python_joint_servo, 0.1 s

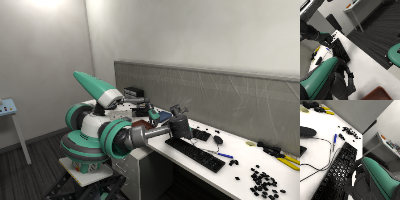R joints 132 51 -117 95 82 -110 142, 552 -346 87, 0 1 -100, -24 -97 -1, 4, tips 18 33 106, 18 60 107, 7 45 65, -10 43 57, -22 41 52. L joints 110 21 -89 78 120 -68 -52, 548 -56 84, -1 0 -100, 23 97 -1, 3, tips 18 -34 106, 18 -60 108, 6 -45 64, -10 -42 57, -22 -41 52. Torso joints 109. Base. Camera -321 -767 702, 72 61 -33, 65 -76 -1
right.servo_j([2.309, 0.886, -2.036, 1.665, 1.433, -1.927, 2.473])
right.gripper.move(0.004)
right.move_thumb(0.018, 0.033, 0.106)
right.move_index(0.018, 0.060, 0.107)
right.move_middle(0.007, 0.045, 0.065)
right.move_ring(-0.010, 0.043, 0.057)
right.move_little(-0.022, 0.041, 0.052)
left.servo_j([1.925, 0.371, -1.547, 1.360, 2.092, -1.182, -0.907])
left.gripper.move(0.003)
left.move_thumb(0.018, -0.034, 0.106)
left.move_index(0.018, -0.060, 0.108)
left.move_middle(0.006, -0.045, 0.064)
left.move_ring(-0.010, -0.042, 0.057)
left.move_little(-0.022, -0.041, 0.052)
torso.move(0.109)
base.move(0.000, 0.000, 0.000)

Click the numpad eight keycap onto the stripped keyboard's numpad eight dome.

right.servo_j([2.308, 0.885, -2.036, 1.663, 1.432, -1.926, 2.471])
right.gripper.move(0.000)
right.move_thumb(0.018, 0.037, 0.105)
right.move_index(0.019, 0.057, 0.106)
right.move_middle(0.007, 0.044, 0.065)
right.move_ring(-0.010, 0.042, 0.057)
right.move_little(-0.021, 0.040, 0.053)
left.servo_j([1.924, 0.369, -1.547, 1.357, 2.092, -1.183, -0.908])
left.gripper.move(0.000)
left.move_thumb(0.019, -0.037, 0.105)
left.move_index(0.019, -0.056, 0.106)
left.move_little(-0.021, -0.041, 0.052)
base.move(-0.007, -0.056, 0.012)
